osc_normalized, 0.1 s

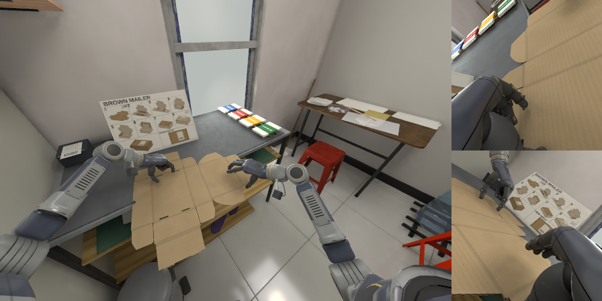R 549 -113 856, 31 47 -83, 45 70 56, 93, tips 15 -7 124, 21 99 126, 4 101 126, -13 102 122, -28 101 104. L 612 212 848, 6 -9 -99, -57 81 -11, 40, tips 17 -9 124, 15 -85 126, 6 -44 74, -10 -40 66, -21 -39 60. Base. Camera 118 -10 1353, 78 -9 -62, -11 -99 0

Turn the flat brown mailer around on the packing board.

[0.017, -0.006, -0.001, 0.000, 0.000, -0.007, -0.93, 0.000, 0.000, 0.000, 0.000, 0.000, 0.000, 0.000, 0.000, 0.000, 0.000, 0.000, 0.000, 0.000, 0.000, 0.000, 0.000, 0.000, 0.000, 0.000, 0.000, 0.000, 0.12, 0.000, 0.000, 0.000, 0.000, 0.000, 0.000, 0.000, 0.000, 0.000, 0.000, 0.000, 0.000, 0.000, 0.000, 0.000, 0.000, 0.000, 0.000]
